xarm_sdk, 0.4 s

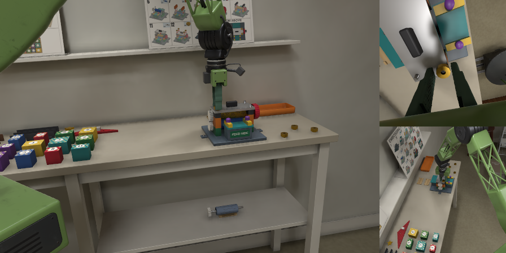R 859 -27 111, 0 0 -100, -78 -63 0, 31. Base. Camera -22 -498 382, 79 53 -32, 54 -84 -5
arm.set_servo_cartesian([859.1, -27.0, 110.8, 179.9, 0.1, -51.0])
arm.set_gripper_position(255)
base.move(0.0, 0.0, 0.0)

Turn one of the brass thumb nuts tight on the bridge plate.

arm.set_servo_cartesian([858.8, -27.0, 110.9, 179.9, 0.1, -13.6])
base.move(-0.1, 0.1, 0.0)
